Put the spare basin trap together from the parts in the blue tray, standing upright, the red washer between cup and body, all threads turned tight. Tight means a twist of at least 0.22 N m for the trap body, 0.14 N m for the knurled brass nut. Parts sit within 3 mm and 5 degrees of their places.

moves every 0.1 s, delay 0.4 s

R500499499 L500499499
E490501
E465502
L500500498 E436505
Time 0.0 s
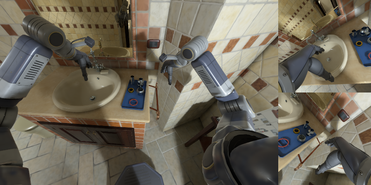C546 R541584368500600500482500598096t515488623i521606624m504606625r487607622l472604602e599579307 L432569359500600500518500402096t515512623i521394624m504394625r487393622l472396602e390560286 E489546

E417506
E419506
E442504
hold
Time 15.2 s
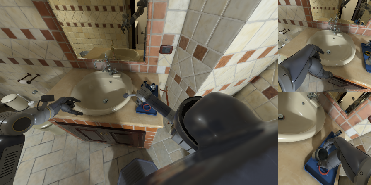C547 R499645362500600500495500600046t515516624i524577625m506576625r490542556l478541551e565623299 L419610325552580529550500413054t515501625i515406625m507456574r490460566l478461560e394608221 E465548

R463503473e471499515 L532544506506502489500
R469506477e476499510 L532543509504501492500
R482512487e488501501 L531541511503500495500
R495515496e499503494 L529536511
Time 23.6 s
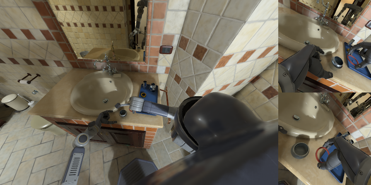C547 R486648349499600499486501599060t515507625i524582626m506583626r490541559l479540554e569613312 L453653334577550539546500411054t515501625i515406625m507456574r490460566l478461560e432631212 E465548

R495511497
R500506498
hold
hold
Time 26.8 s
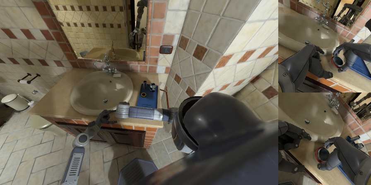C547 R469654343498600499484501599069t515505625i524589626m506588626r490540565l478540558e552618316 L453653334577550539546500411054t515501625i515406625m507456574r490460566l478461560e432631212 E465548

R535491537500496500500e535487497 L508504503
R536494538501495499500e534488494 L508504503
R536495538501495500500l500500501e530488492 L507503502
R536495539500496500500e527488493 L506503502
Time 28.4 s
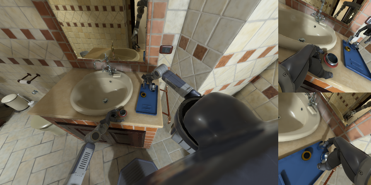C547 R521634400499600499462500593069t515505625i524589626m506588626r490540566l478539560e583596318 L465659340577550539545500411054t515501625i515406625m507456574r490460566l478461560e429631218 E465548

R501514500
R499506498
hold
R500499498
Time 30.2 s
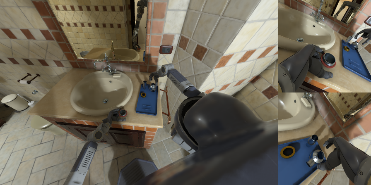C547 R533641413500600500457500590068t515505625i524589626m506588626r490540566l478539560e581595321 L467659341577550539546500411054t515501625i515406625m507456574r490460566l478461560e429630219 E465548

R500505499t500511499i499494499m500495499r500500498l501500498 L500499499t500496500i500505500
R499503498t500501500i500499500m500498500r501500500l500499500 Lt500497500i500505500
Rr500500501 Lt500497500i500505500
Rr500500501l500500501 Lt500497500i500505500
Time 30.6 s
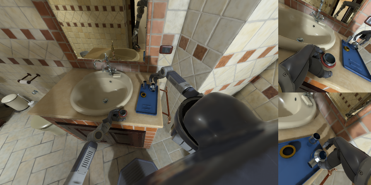C547 R533646413500600499457500590054t515512625i524581626m506582626r490540566l478539560e580596321 L467659341577550539546500411045t515495625i515413625m507456574r490460566l478461560e429630219 E465548

Lt500497500i500499500
Lt500497500
Lt500496500i500506500l501500499
R500499499 Lt501484498i502519497m500500498r500500498l501499498
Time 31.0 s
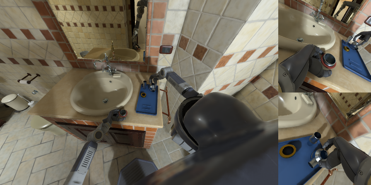C547 R532647413500600499457500590049t515515625i524579626m506579626r490540566l478539559e580597320 L467659341577550539546500411039t515492625i515419625m507456574r490460566l478461560e429630220 E465548

Lt502473495i503530493m500500497r500500497l501500497
Lt502469494i503530492m500500497r500500497l501500497
L499499498t503466492i504531491m500500497r500500497
Lm500500497r500500497l501500497
Lm500500497r500500497
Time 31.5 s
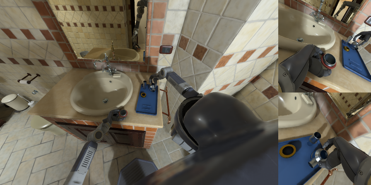C547 R533647413500600499457500590050t515514625i524579626m506579626r490540566l479539560e580597320 L467659341577550539546500411035t515489625i515422625m507456574r490460566l479461559e429630220 E465548

Li503532491m500500497r500500497l500500498
Lm500500497r500499497l500500498
Rt500506500i500495500m500494500
Lm500500497r500499498l500499498
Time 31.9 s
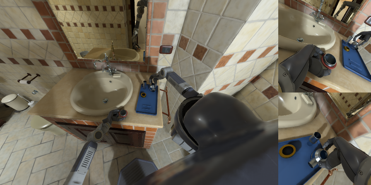C547 R533647413500600500457500590050t515514625i524579626m506579626r490540566l479539560e580597320 L467659341577550539546500411033t515487624i516423625m507456569r490460562l479461556e429630219 E465548

Ri500494500m500494500
Rt500505500i500494500m500494500
Rt500504500i500494500m500494500 Lm500499499r499499499l500499499
Rt500505500i500494500m500494500
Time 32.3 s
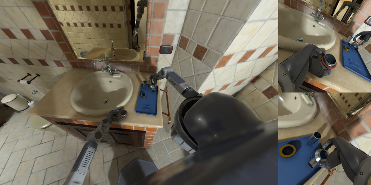C547 R533647413500600499457500590048t515515625i524578626m506578626r490540566l479539560e580597320 L467659341577550539546500411033t515487624i515423625m507456566r490459558l479461553e429630219 E465548

Rt500500499m500500499
Rt500508498i499497499m500496498r500500499l500500499 Lr500498499l500499500
Rt501515497i499495498m500493497r500500497l500500497
Rt501518497i499494498m500492498l501500497
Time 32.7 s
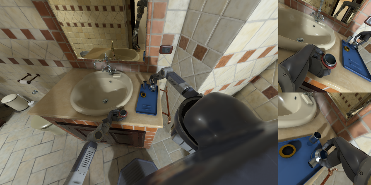C547 R533647413500600500457500590035t515521625i524570626m506571626r490540566l479539560e580597320 L467659341577550539546500411033t515487624i515423625m507456563r490459557l479460552e429630219 E465548

R500492498t501514497m500493498r500500497
R500480498r500500497l501501498
R500468499l501500498
R499461499t501514497r500500497l500500498
R498459497500498500500t501516496i499492498m500491497r500500497l500500498e506481507
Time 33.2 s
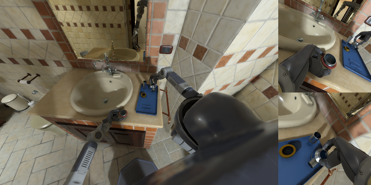C547 R533647413500600500457500590033t515522624i524569625m506570625r490540564l479539557e580597320 L467659341577550539546500411033t515487624i515423625m507455563r490457556l478458551e429630219 E465548

R496459494500494500500t501518496i499491498l500500498e506480507
R490464488500484500500r500501498l500501498e505485504
R482472479500470500500r500501498l500501498e501490505
R476484471500460500500e497495506
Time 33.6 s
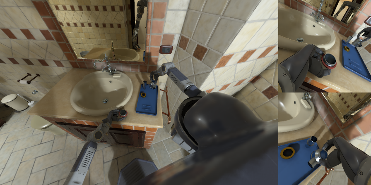C547 R533636413500600500457500590032t515522624i524569625m506570626r490540561l479539555e582593322 L467659341577550539546500411033t515487624i515423625m507455563r490457556l478458551e429630219 E465548

R472495467500453500500e491500508
R470503466500450500500r499501499l500501499e485501513
R470506466499449500500e480498517
R470507465499449500500e476497519
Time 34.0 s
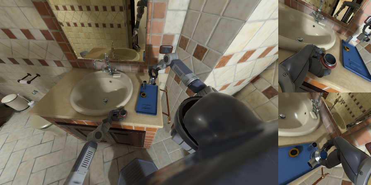C547 R528621408500600500436500577032t515522624i524569625m506570626r490541558l479540552e584587324 L467659341577550539546500411033t515487624i515423625m507455563r490457556l478458551e429630219 E465548

R469507464500449500500r500502499e472496521
R470507464499449500500e468495521
R470507465499450500500e464493522
R470507465500450500500e462493520
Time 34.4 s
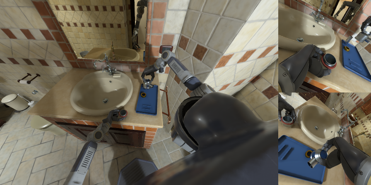C547 R516622394501600500401501515032t515522624i524569625m506570626r490541556l478541551e579586328 L467659341577550539546500411033t515487624i515423625m507455563r490457556l478458551e429630219 E465548

R470507465500450500500e460492518
R470506465500450500500e459485518
R470506465500449500500e460474517
R471506465500450500500e456465517
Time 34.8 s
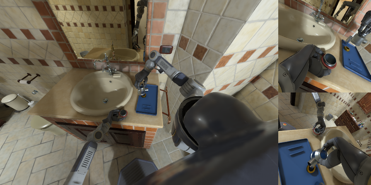C547 R503625380500600500418500442032t515522624i524569625m506570626r490543556l478542551e566584337 L467659341577550539546500411033t515487624i515423625m507455563r490457556l478458551e429630219 E465548

R471507465500450500500e452468512
R471506465500450500500e448475506
R471506465500450500500e448485500
R473505468500454500500e452484496
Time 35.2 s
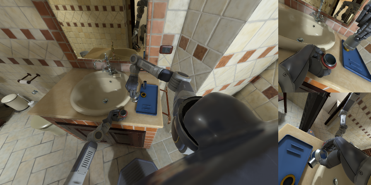C547 R490629365500600501482501402032t515522624i524569625m506570626r490543556l478542551e550577345 L467659341577550539546500411033t515487624i515423625m507455563r490457556l478458551e429630219 E465548

R477505472500462500500e459486494
R485503481500474500500e470493495
R494501490499487500500 Le497502502
R499499497500496500500
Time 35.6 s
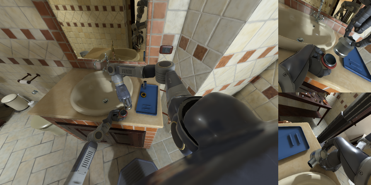C547 R477632350500600501555501416032t515522624i524569625m506570626r490543556l478542551e529567348 L467659341577550539546500411033t515487624i515423625m507455563r490457556l478458551e429630219 E465548

hold
R501500499
hold
Rt503517496m500490497
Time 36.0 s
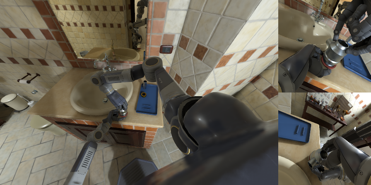C547 R470633342500600500584500446032t515522624i524569625m506570626r490543556l478542551e517562346 L468658341577550539545500411033t515487624i515423625m507455563r490457556l478458551e430630220 E465548

hold
hold
R501499499
hold
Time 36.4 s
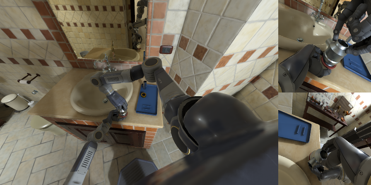C547 R470634342500600501584500446032t515522624i524569625m506570626r490543556l478542551e516562346 L467659341577550539546500411033t515487624i515423625m507455563r490457556l478458551e429630219 E465548

hold
R502501498498500500500t501525493i498488497m499488495
R502503498497500501500t501527492i498487496m499487495
R501505498t501528492i498486496m500486495
